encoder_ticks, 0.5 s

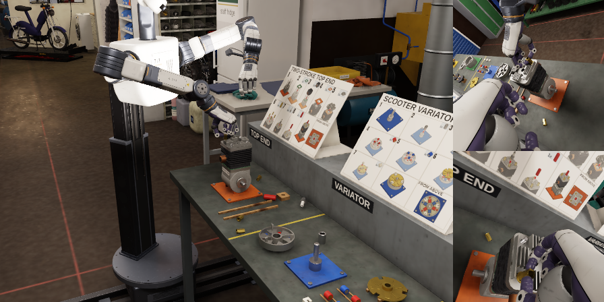R joints 113 48 -126 113 74 -34 37, 538 -148 217, 0 0 -100, 80 61 0, 2, tips 18 34 106, 20 58 108, 7 45 63, -10 42 56, -22 42 51. L joints 118 48 -114 113 117 -45 -17, 480 97 322, 0 0 -100, -31 95 0, 15, tips 17 -26 106, 17 -68 107, 6 -43 74, -10 -40 66, -22 -40 59. Torso joints 803. Base. Camera 1370 -1501 787, -49 79 -36, 85 52 -1
3331,2596,612,3338,2892,1657,2468,2,18,34,106,20,58,108,7,45,63,-10,42,56,-22,42,51,3395,2593,755,3334,3374,1531,1859,15,17,-26,106,17,-68,107,6,-43,74,-10,-40,66,-22,-40,59,803,0,0,2048

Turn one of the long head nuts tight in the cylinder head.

3187,2513,806,3391,2656,1152,3181,0,19,41,102,21,48,103,7,44,63,-11,42,57,-21,42,51,3396,2593,756,3334,3375,1530,1860,15,17,-26,106,17,-68,107,6,-43,74,-10,-40,66,-21,-40,59,802,0,0,2048
